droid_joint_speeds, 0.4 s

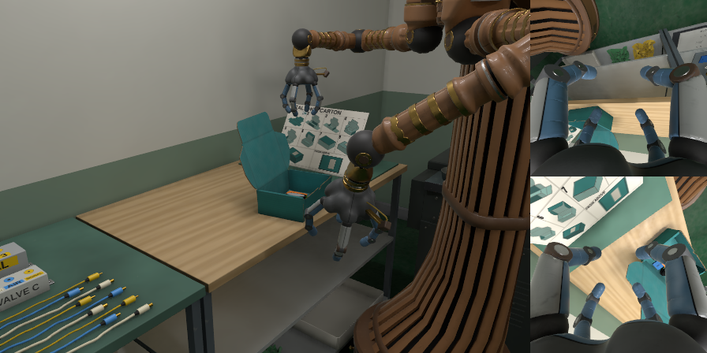R joints 71 86 -89 128 88 -93 -10, 529 -325 306, 0 1 -100, 41 91 1, 89, tips 0 -55 179, 54 0 179, 0 54 179, -54 0 178. L joints 96 98 -127 122 101 -40 -85, 422 466 130, 13 -37 -92, 11 93 -36, 109, tips 0 64 179, 64 0 179, 0 -64 179, -65 0 179. Torso joints 461. Base. Camera 516 1480 642, 9 -94 -33, -100 -9 -1

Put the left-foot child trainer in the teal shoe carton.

[0.40, 0.07, 0.06, -0.29, 0.07, 0.00, -1.01, 0.53, 0.000, -0.003, 0.000, 0.003, 0.000, 0.000, 0.000, 0.004, 0.000, 0.000, 0.000, 0.000, 0.00, 0.01, 0.01, 0.01, 0.02, -0.01, 0.00, 0.44, 0.000, 0.000, 0.000, 0.000, 0.000, 0.000, 0.000, 0.000, 0.000, 0.000, 0.000, 0.000, -0.010, 0.000, 0.000, 0.000]
